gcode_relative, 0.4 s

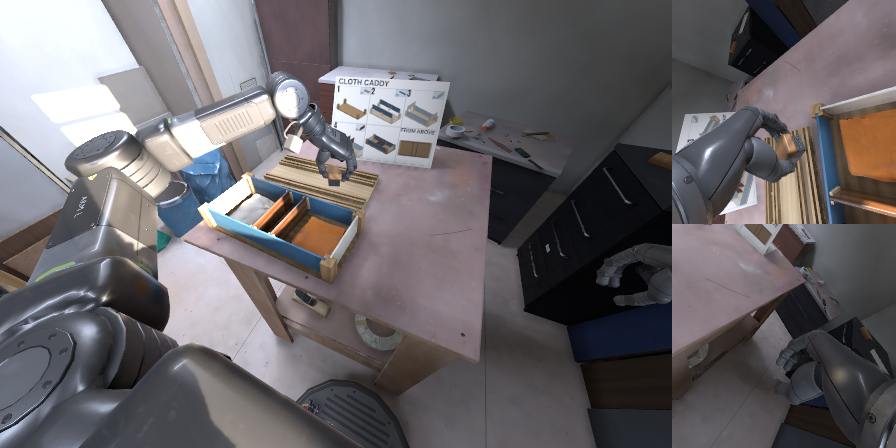R 467 -331 129, -1 0 -100, 97 23 -1, 20, tips 15 29 124, 24 64 125, 6 64 125, -10 40 66, -22 39 59. L 528 260 167, 17 19 -97, -44 89 10, 30, tips 15 -25 124, 24 -71 125, 6 -70 125, -10 -42 56, -22 -42 51. Base. Head 26 45. Camera 83 35 510, 61 31 -73, 43 -90 -2

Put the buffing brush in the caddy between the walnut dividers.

T1 G91 G1 X-0.3 Y0.3 Z0.2 A0.0 B0.0 C0.0 S20.2
T2 G91 G1 X-60.2 Y68.0 Z9.8 A-5.3 B6.2 C-15.5 S15.4
